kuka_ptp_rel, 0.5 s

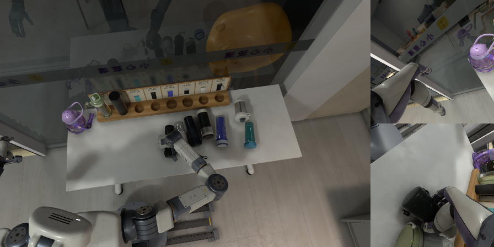R joints 33 64 -52 103 74 -60 -62, 480 -331 781, 22 -32 -92, 8 95 -31, 57, tips 16 6 124, 21 77 126, 4 78 125, -13 77 122, -27 75 109. L joints 65 91 -59 132 50 -70 62, 480 400 1050, 20 10 -97, -95 -24 -22, 96, tips 15 12 123, 21 -106 124, 4 -106 125, -13 -107 122, -28 -104 102. Torso joints 688. Base. Camera 70 -374 2177, 35 -5 -93, -14 -99 0

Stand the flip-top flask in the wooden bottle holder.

R: PTP_REL {A1 0.57, A2 0.98, A3 1.25, A4 1.54, A5 1.71, A6 -0.54, A7 1.89}
R: GRIP(38.7)
R: SET_thumb({thumb_x 2.1, thumb_y 24.9, thumb_z -8.1})
R: SET_index({index_x 0.1, index_y -14.8, index_z -4.2})
R: SET_middle({middle_x -0.1, middle_y -9.8, middle_z -1.6})
R: SET_ring({ring_x 0.9, ring_y -2.6, ring_z 0.3})
R: SET_little({little_x 0.0, little_y -2.3, little_z 0.1})
L: PTP_REL {A1 -0.02, A2 0.20, A3 -0.02, A4 0.06, A5 0.05, A6 0.17, A7 0.01}
